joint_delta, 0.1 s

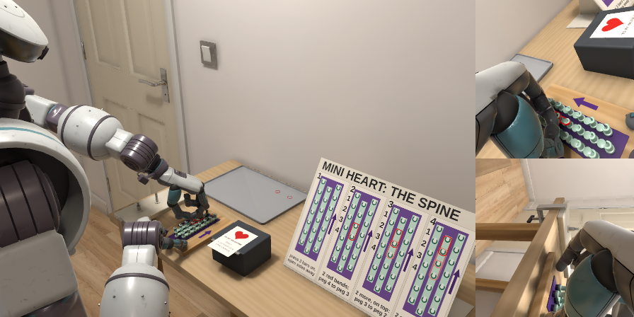R joints 25 14 -50 127 12 -54 -62, 463 191 29, 76 20 -62, -20 98 7, 43, tips 13 16 152, 21 103 153, 8 55 93. L joints 76 73 -82 129 35 -45 54, 554 232 42, 1 -7 -100, -93 36 -4, 0, tips 24 -49 133, 28 -63 135, 9 -56 79. Torso joints 475. Camera 20 -893 832, 48 76 -44, 83 -55 -5

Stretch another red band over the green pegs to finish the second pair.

R504500499486507494499499t512499500i505496500m500500500 L476485522517432420617500t503482489i504517488m500500501
